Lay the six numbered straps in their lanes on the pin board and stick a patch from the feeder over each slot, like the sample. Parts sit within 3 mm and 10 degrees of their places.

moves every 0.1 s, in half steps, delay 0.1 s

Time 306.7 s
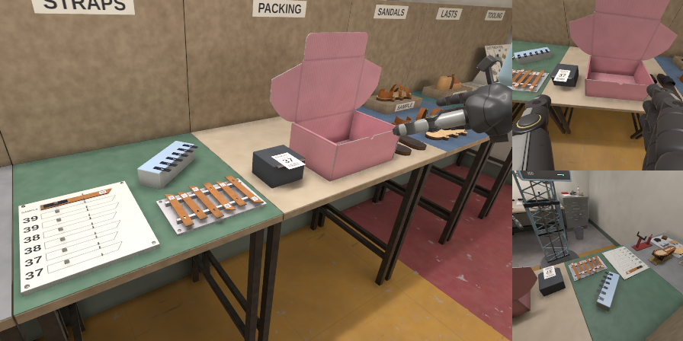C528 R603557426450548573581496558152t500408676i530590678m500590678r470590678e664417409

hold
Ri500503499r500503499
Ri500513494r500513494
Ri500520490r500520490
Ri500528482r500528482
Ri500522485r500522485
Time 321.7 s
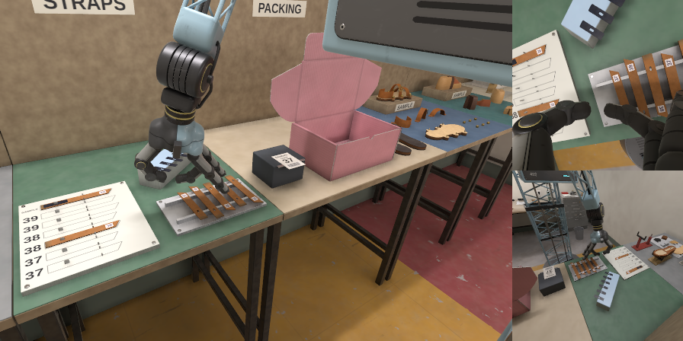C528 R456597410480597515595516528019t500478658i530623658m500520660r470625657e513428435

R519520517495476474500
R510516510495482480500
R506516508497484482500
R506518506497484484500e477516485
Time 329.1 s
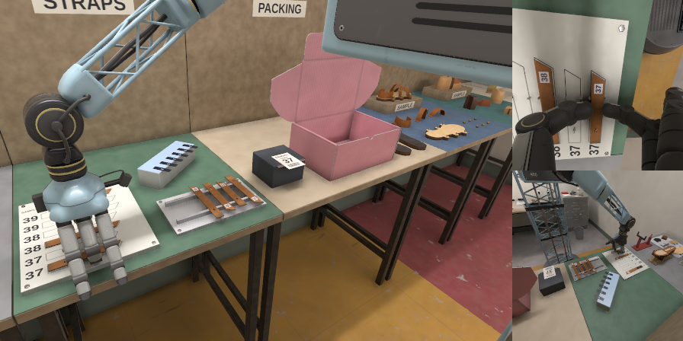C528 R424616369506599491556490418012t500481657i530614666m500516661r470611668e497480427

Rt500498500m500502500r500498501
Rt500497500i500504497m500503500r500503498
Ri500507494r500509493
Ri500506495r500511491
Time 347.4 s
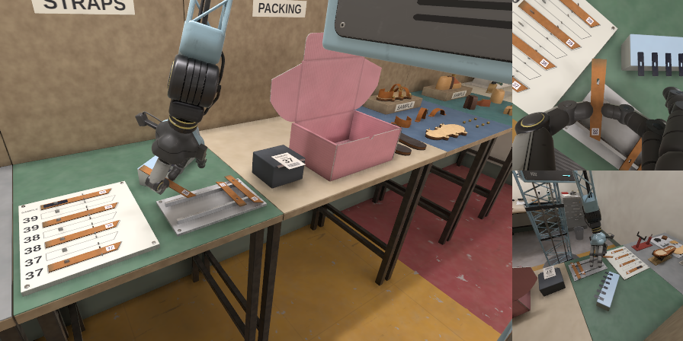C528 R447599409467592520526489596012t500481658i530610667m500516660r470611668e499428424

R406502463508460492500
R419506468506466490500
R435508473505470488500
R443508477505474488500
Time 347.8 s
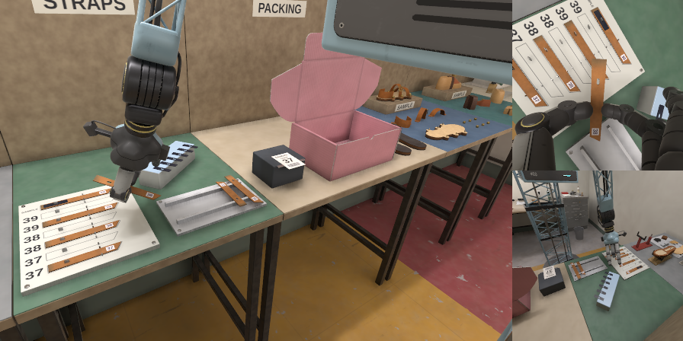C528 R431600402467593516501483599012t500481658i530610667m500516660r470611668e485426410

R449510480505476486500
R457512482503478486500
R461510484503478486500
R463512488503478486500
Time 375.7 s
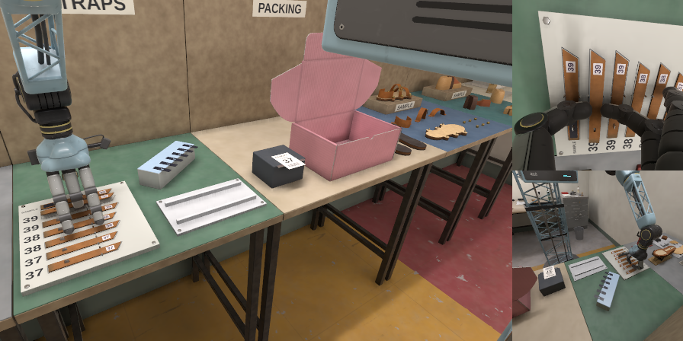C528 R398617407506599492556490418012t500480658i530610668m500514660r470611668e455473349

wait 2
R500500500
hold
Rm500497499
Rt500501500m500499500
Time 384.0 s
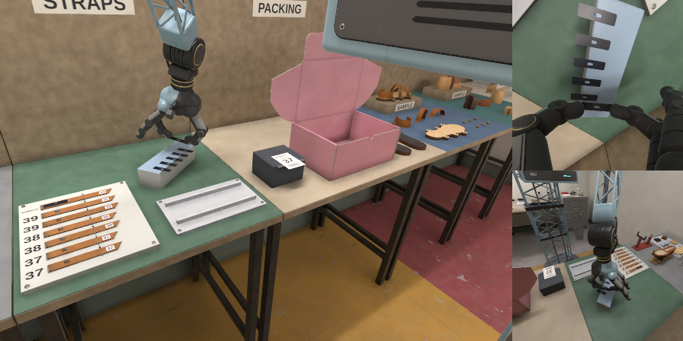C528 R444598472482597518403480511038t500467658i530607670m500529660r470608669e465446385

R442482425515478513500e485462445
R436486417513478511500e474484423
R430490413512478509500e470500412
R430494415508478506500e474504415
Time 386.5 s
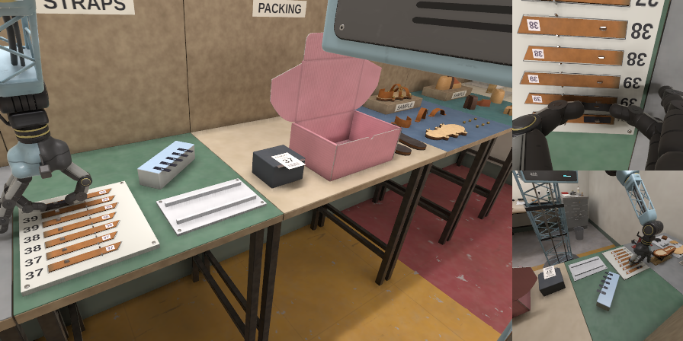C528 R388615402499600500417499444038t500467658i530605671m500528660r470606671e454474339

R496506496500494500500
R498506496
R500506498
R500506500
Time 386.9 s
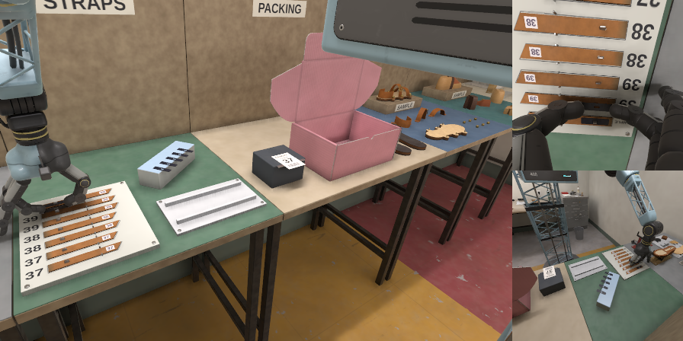C528 R387616401499600500419499442038t500467658i530605671m500528660r470606671e454475339

R500506500
R500506500
R500506500
hold
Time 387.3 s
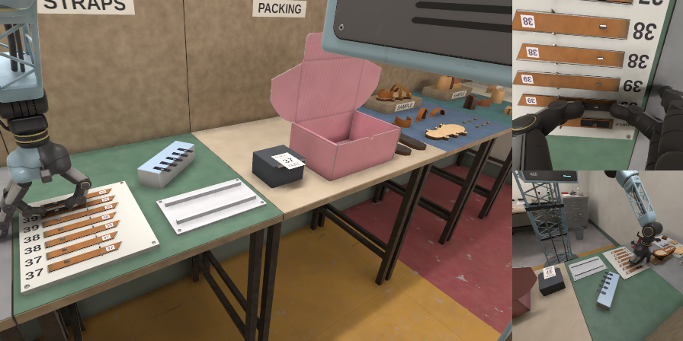C528 R387617401499600500419499442038t500467658i530605671m500528660r470606671e454476339

hold
R500500500
hold
Ri500501500r500500499
Rt500501500i500505497m500499500r500505497
R500498500t500497501i500513491m500504501r500513491
R500496500t500495501i500516489m500507502r500516489
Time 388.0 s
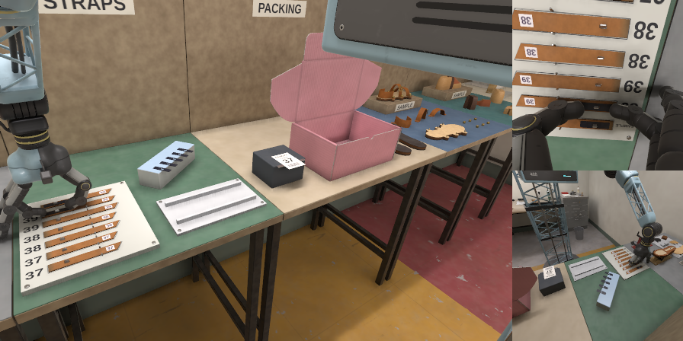C528 R387618401499600500419499442038t500467658i530607670m500528660r470606670e454477340

R500496500t500494501i500514489m500508502r500514489
R500496500t500495501i500509493m500506502
R500496500t500497502
R500496500t500499501r500503497
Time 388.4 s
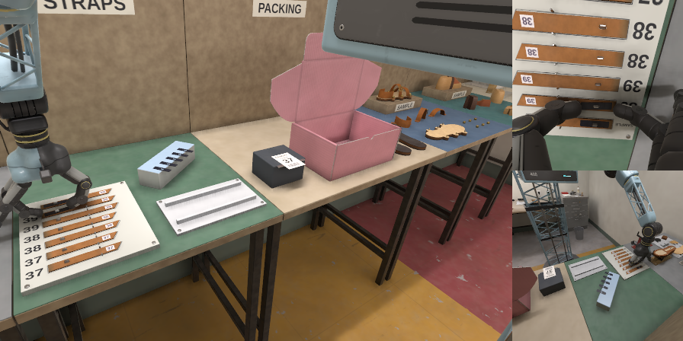C528 R387617401499600499419499442049t500463659i530623659m500535662r470622659e454476339

R500496500
hold
Rr500504496
hold
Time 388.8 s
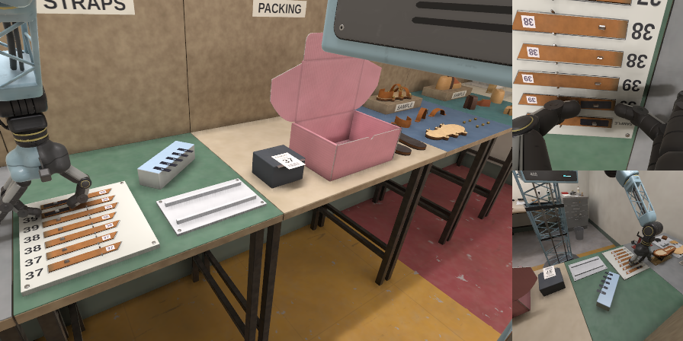C528 R387617401499600500419499442051t500462660i530625657m500536663r470622659e454476339

hold
R504500500500502500500t500504498m500496498r500503498
R506500500502506498500t500507498m500493498
R504500500t500510498m500490498
R502502500t500499500i500499501m500499500r500499500
R502504502t500496499i500499500m500498499r500501499
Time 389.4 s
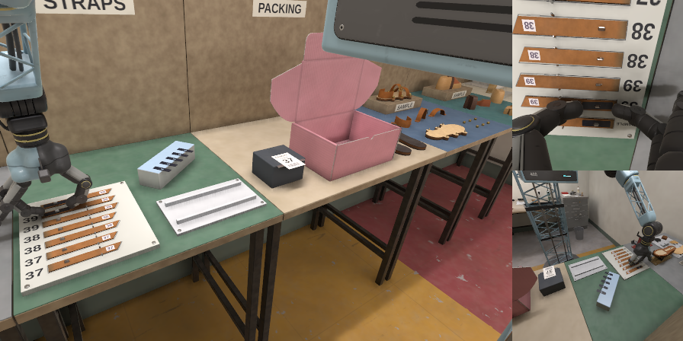C528 R388617401500600500417500444040t500467659i530625657m500531661r470624658e454476338

R502506502t500498500m500497500
R500508500t500504499i500501499m500496499
R500510500t500503499i500503497m500499499
R502512500t500505499i500502498m500497499r500495504
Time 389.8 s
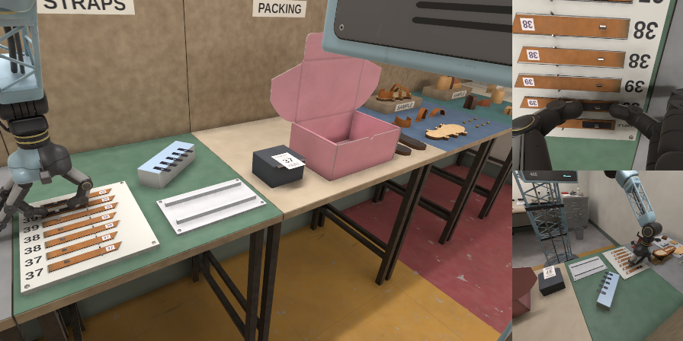C528 R388618401500600500417500444038t500466658i530620661m500527660r470625656e454477339

R502514500i500498502r500493506
R502514500i500496503r500493506
Ri500496503r500492506
Rm500499501r500492506
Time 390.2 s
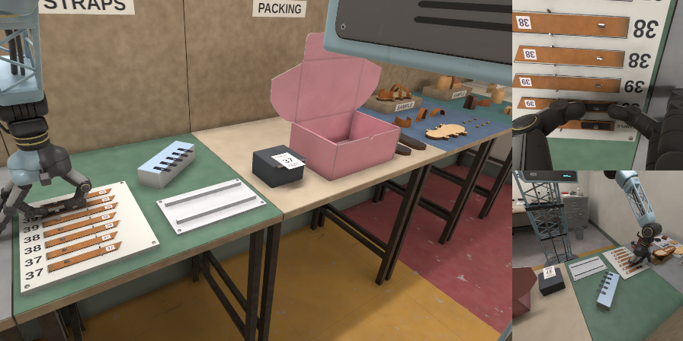C528 R388619401500600501417500444031t500470656i530618663m500525658r470619661e454478339

Rt500501501i500495504r500492506
Rt500501501i500495504m500500502r500493505
R504508498r500494504
R506490502500502502500t500499501i500501499m500503502r500500499
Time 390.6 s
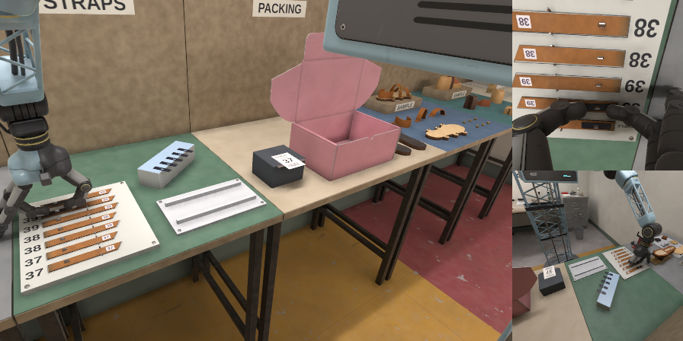C528 R388619401500600501417500444028t500471656i530613666m500523657r470611668e454478339

R510468506502504508500t500495502i500509493m500508502r500510493
R515450515505510518500t500493501i500510492m500510501r500515489
R525444523509516524500t500493501m500509501r500514489
R536448536509520528500
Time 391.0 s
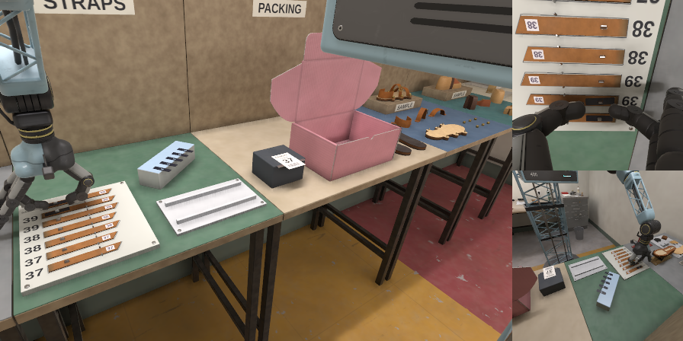C528 R389613403493600502415495447037t500468658i530617664m500529659r470617664e453469336

R544454544509520528500i500505496e506388538
R548462550507520524500i500505496
R546470548505518518500
R544474548505516516500e512450547
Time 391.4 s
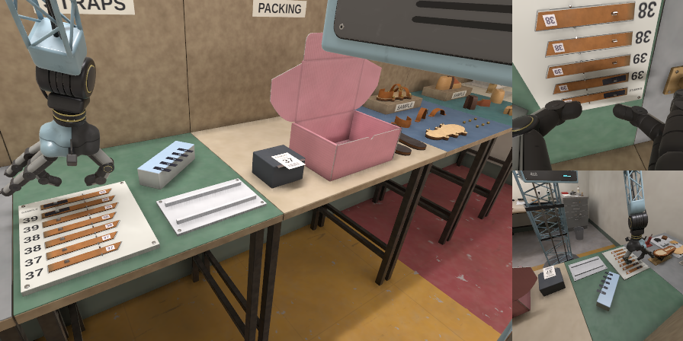C528 R398603412474596511411481459047t500464658i530623659m500534660r470624657e454446343

R551474557505516514500e509468530
R563474571505518514500i500502498e505484516
R566480577503520512500e503496516
R566484579502520508500e505498528
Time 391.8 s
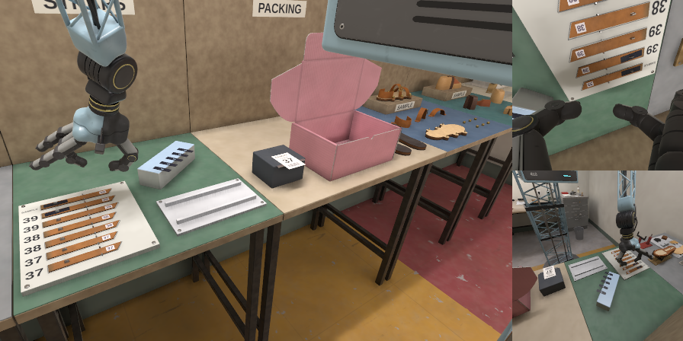C528 R411597427465592519408471472047t500464658i530623659m500534660r470624657e456438351

R568488581500520504500e506500538
R570492583498522500500i500503497
R570496581496522496500
R568500581494522494500e524488583
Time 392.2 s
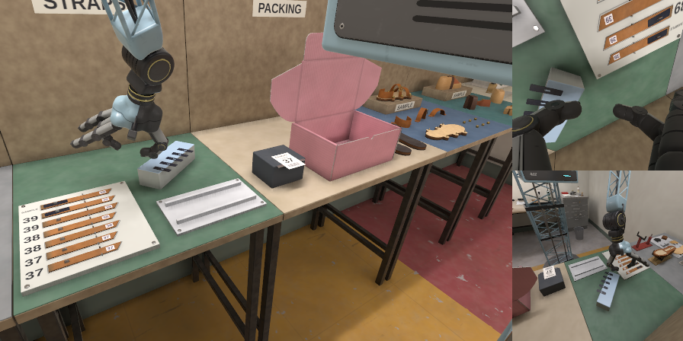C528 R424595442466591524406469485047t500464658i530623659m500534660r470624657e458438359

R568504579490522490500e532486594
R564510575487522487500e535492596
R557512569485520487500e528508577
R545514556483520487500
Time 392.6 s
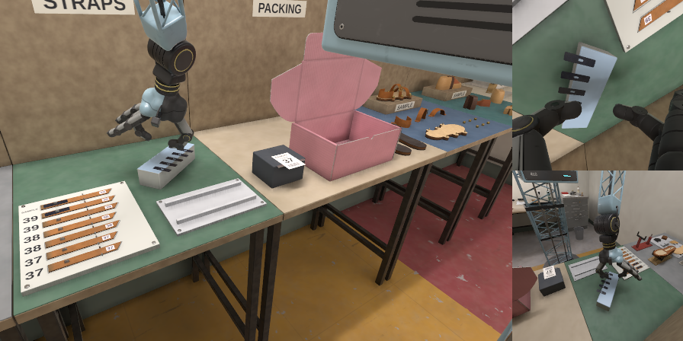C528 R438595459476594522403475502047t500464658i530622659m500534660r470624657e464435378

R538514548483520485500e497552516
R534520540483520483500e490570504
R530524536481520483500e496572510
R521526525485516487500e499566514
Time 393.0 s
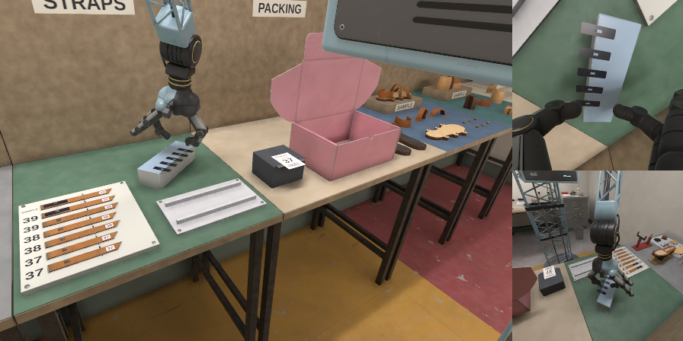C528 R446599470488598513403486519047t500464658i530622659m500534660r470624657e465445384

R511524515490512492500e501548512
R504514504496506496500
hold
R502502500
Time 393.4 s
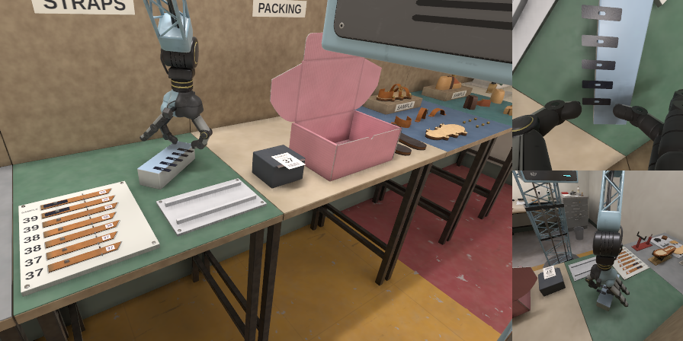C528 R449604473496600505404495528047t500464658i530622659m500534660r470624657e465455387

hold
R500502500
R500510500500502500500
R500520500
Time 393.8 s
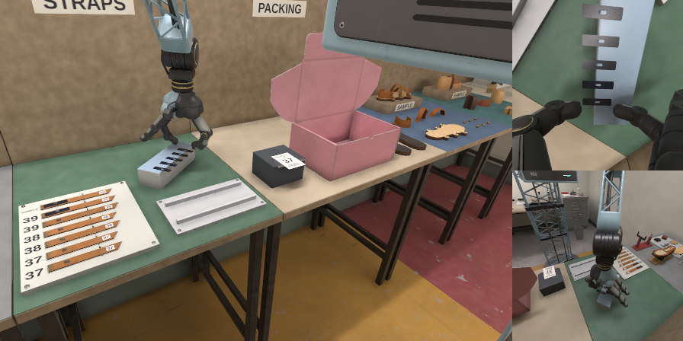C528 R450604473496600505404494528047t500464658i530622659m500534660r470624657e465456387

R500522500
R500518500
hold
hold
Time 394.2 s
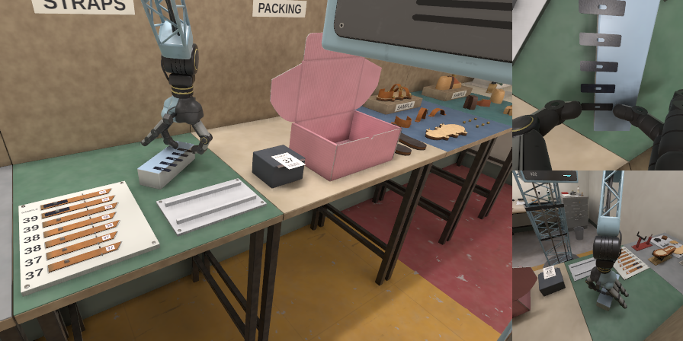C528 R449608474496600505405494529047t500464658i530622659m500534659r470624657e465459387

hold
Rt500501500i500502498m500499501
Rt500504500m500496501
hold
Rt500499500i500503497m500496500
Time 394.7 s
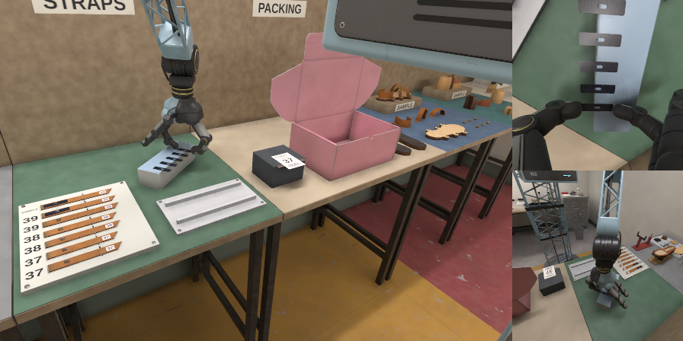C528 R449608474495600505405494529045t500465658i530622660m500533660r470624657e465459388

Rt500502500m500499500
Rt500504499i500501499m500497499r500498502
Ri500498502r500496504
Ri500496503m500497499r500494505
Ri500496503r500492506
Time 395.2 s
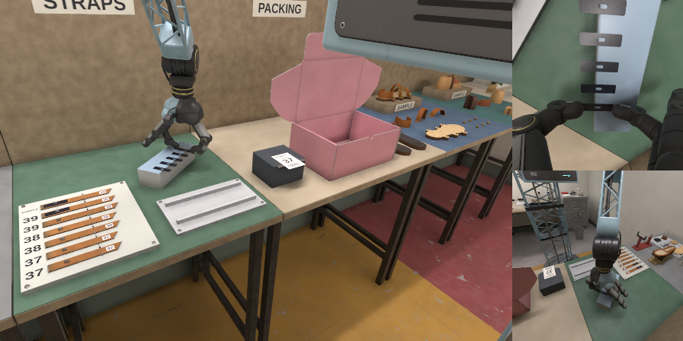C528 R450608474496600505405494529042t500467658i530619662m500532659r470622659e465459388

Ri500496503r500492506
Ri500495504r500493505
Ri500494504r500494504
Ri500497502m500496499r500494504
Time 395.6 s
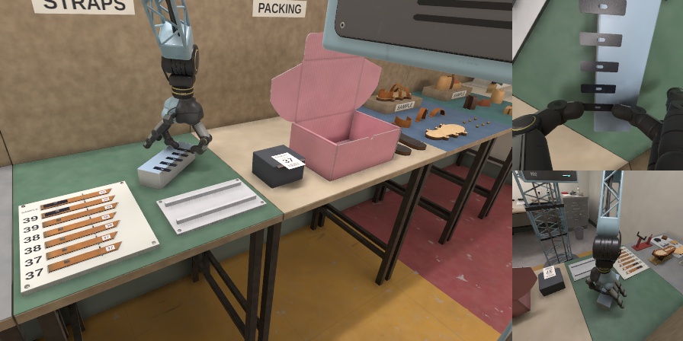C528 R450608474496600505405494529042t500467657i530614666m500532659r470613665e465459387

hold
Ri500498501r500496503
R500500500i500497502r500496503
R496488494504496504500
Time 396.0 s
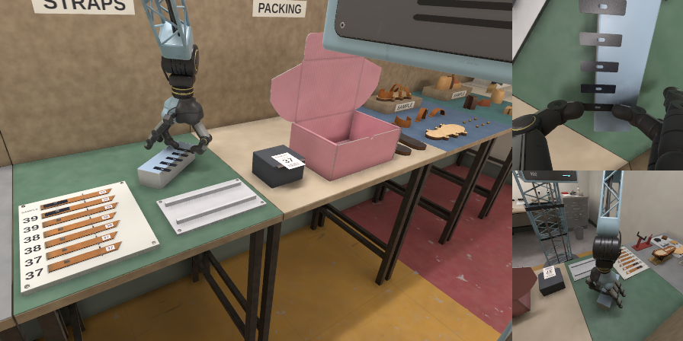C528 R450608474496600505405494529041t500467657i530610668m500532659r470608669e465459387

R491474486508492508500t500503500i500497502
R481464471513486513500i500498501
R474466459519480515500
R468474450519478515500t500503499i500499500
